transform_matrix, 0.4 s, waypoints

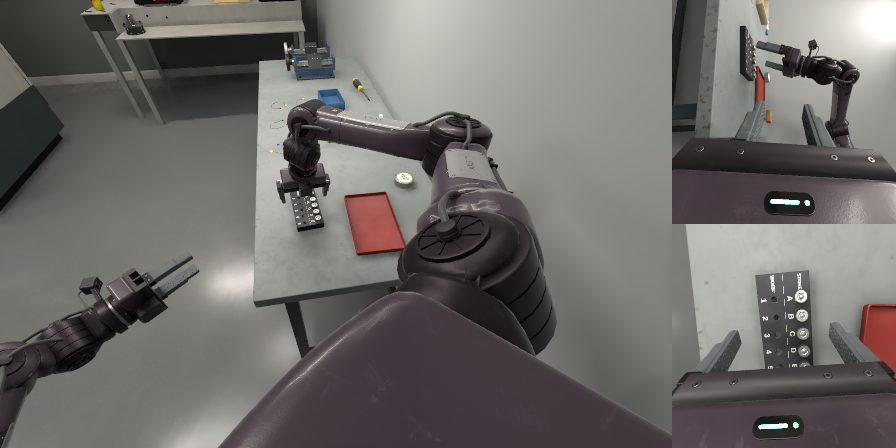R 522 -502 75, 26 -23 -94, -65 -76 0, 110. L 524 -147 151, -9 -100 -4, -16 -2 99, 46. Camera 101 -66 632, 38 -54 -75, -82 -58 0
right matrix: 0.714 -0.650 0.261 0.522 -0.609 -0.760 -0.228 -0.502 0.346 0.004 -0.938 0.075; gripper: 0.110
left matrix: 0.983 -0.164 -0.088 0.524 -0.093 -0.024 -0.995 -0.147 0.161 0.986 -0.039 0.151; gripper: 0.046

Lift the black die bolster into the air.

right matrix: 0.716 -0.650 0.255 0.525 -0.612 -0.760 -0.220 -0.509 0.337 0.002 -0.942 0.017
left matrix: 0.983 -0.164 -0.088 0.524 -0.093 -0.026 -0.995 -0.148 0.161 0.986 -0.041 0.151
